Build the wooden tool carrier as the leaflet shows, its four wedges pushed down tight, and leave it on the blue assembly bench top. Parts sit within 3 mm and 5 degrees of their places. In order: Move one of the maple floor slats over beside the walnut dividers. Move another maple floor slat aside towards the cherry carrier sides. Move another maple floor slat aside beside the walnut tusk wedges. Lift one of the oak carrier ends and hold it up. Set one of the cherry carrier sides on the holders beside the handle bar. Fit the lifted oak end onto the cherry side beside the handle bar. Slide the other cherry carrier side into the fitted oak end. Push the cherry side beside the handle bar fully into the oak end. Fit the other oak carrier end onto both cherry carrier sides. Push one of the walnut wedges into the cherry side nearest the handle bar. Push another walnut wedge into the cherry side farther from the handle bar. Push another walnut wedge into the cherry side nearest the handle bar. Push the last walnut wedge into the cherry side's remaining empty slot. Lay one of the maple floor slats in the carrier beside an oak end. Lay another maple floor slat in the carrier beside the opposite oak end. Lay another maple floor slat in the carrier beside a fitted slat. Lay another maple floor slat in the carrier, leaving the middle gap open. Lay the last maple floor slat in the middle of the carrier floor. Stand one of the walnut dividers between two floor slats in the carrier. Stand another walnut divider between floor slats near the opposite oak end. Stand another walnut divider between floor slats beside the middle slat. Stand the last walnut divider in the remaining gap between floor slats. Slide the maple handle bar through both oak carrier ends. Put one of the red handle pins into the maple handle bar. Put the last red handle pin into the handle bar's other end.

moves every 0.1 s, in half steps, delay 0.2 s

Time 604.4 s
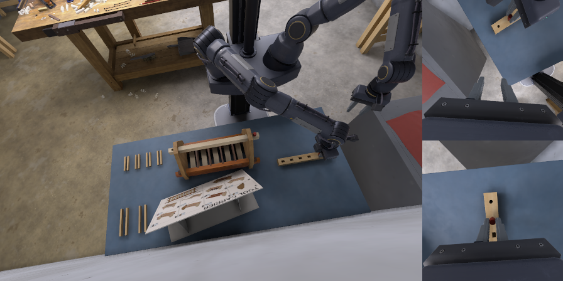C565 R605729329514599503515500401014e530647361 L635694363500600500410500544037e636587425

R468438496
R438430491
R405438482
R384452481e388442464
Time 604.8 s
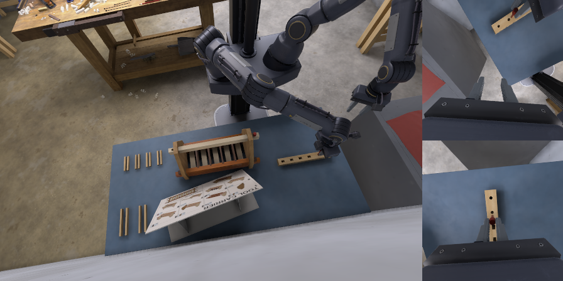C565 R599718328514599502515500401014e522637357 L635694363500600500410500544037e636587425

R373462480e381454470
R371462478
R369462479
R370462481
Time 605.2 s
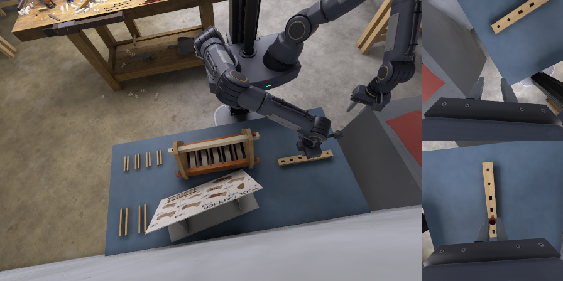C565 R578710324514599502515500401014e504628352 L635694363500600500410500544037e636587425

R372462484
R371460485e393466516
R373460486e395470524
R371460487e399470531
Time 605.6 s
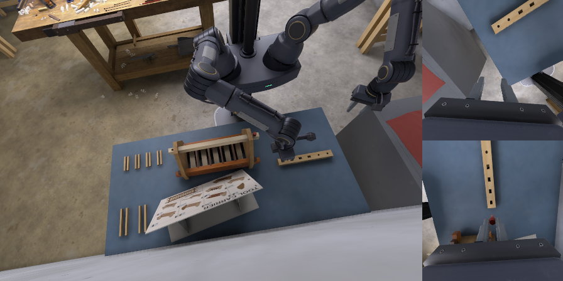C565 R548701320514599502515500401014e475616354 L635694363500600500410500544037e636587425

R371462488e406470538
R374462490e414472544
R372462492e417474549
R373462496e422476552
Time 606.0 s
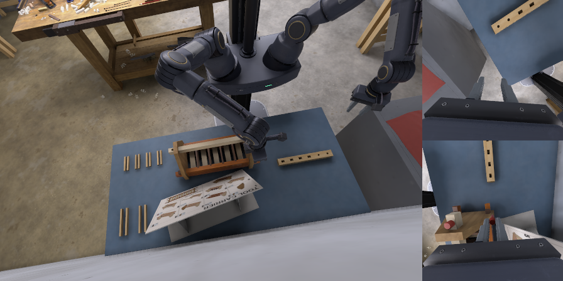C565 R525694318514599502515500401014e459611359 L634694363500600500410500544037e636587425

R370460499e428474557
R373462503e436476559
R372464507e441478562
R370464509e447480562
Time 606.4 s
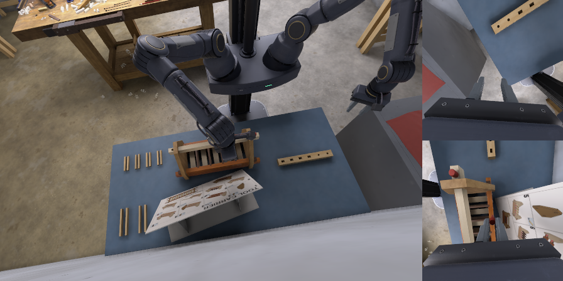C565 R499686317514599502515500401014e443605370 L634694363500600500410500544037e636587425

R371464513
R370466518
R373468521
R371468521
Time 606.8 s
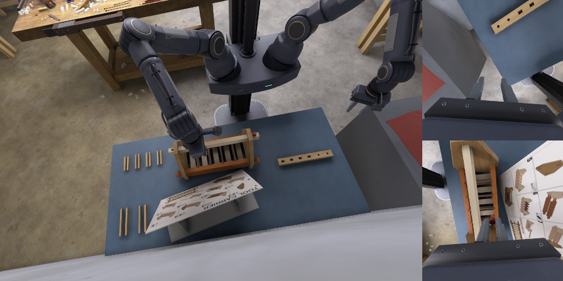C565 R472679319514599502515500401014e432601384 L634694363500600500410500544037e636587425

R380468521500500500500e473494548
R387474520
R414496519
R446518515
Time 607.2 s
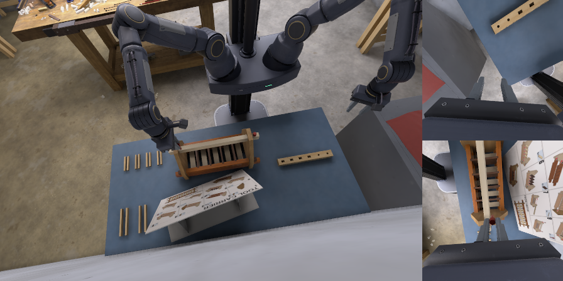C565 R446673323514599502515500401014e426597396 L634694363500600500410500544037e636587425

R476530510
R497528505
R505516503
R505506503
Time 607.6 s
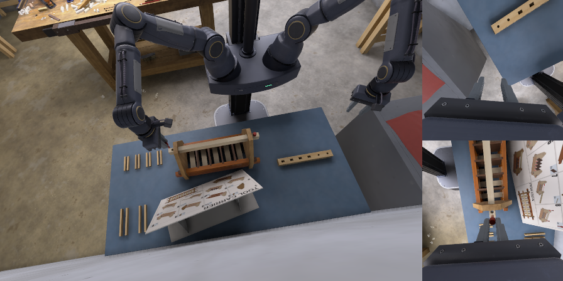C565 R436676326514599502515500401014e422598400 L634694363500600500410500544037e636587425

hold
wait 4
R502500501
hold
hold
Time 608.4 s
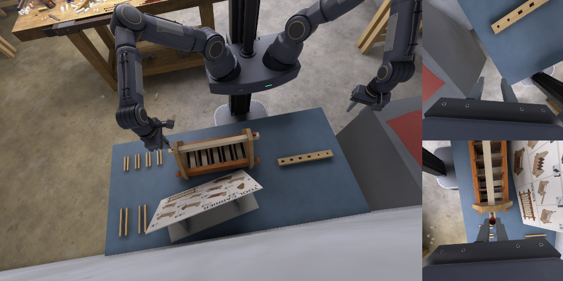C565 R437678326514599502515500401014e422599400 L634694363500600500410500544037e636587425

hold
R501508504
R501516504
R501520504
R501518504
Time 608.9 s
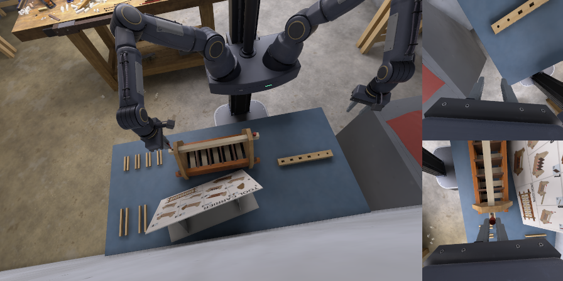C565 R437679326514599502515500401014e422599399 L634694363500600500410500544037e636587425

R501516504
R499514502
R498508500
hold
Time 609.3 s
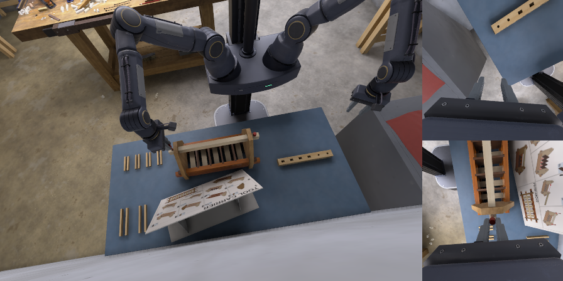C565 R438683326514599502515500401014e421600399 L634694363500600500410500544037e636587425

R500500502
hold
R500502502
R500514502
R499528502
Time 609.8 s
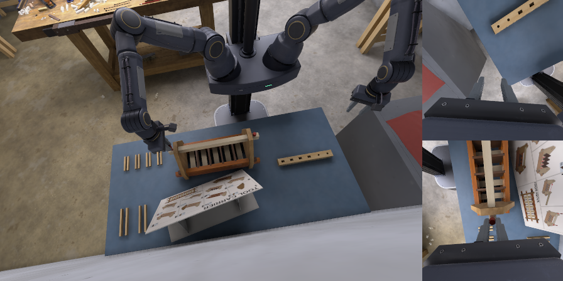C565 R437684326514599502515500401014e421601398 L634694363500600500410500544037e636587425

R499532502
R499526502
hold
R501504504
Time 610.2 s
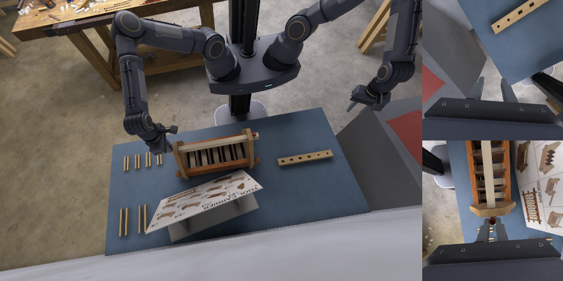C565 R437689326514599502515500401014e420603397 L634694363500600500410500544037e636587425

R500500502
hold
R500500502500500498524
hold
hold
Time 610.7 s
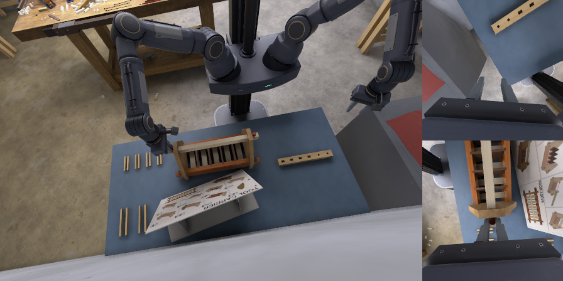C565 R437691326514599502515500401014e420604397 L634694363500600500410500544037e636587425

hold
hold
hold
R500494502
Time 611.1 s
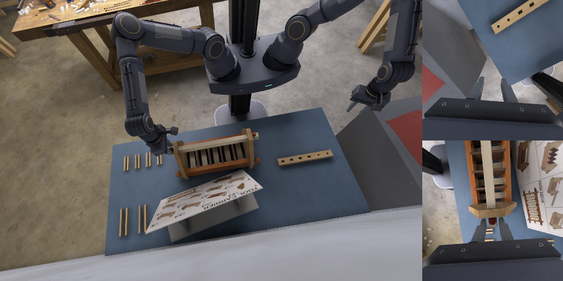C565 R437691326515599502515500401035e420604397 L634694363500600500410500544037e636587425

R497480503
R492462500
R477444498e503488512
R462432495e501490512
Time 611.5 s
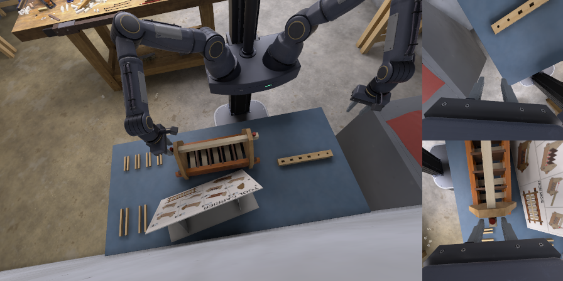C565 R437689326515599502515500401038e420602398 L634694363500600500410500544037e636587425

R443420494e502490510
R434414492e505492505
R438420493e504496499
R449432494
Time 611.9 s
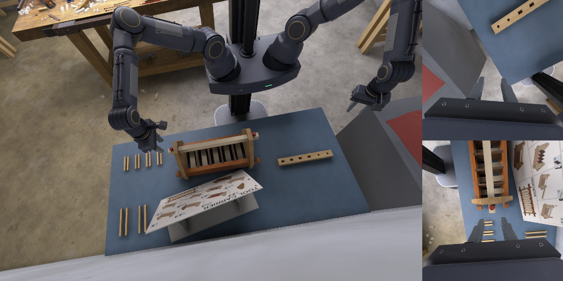C565 R428674324515599502515500401038e421600400 L634694363500600500410500544037e636587425

R467454498
R479472499
R490484500
hold
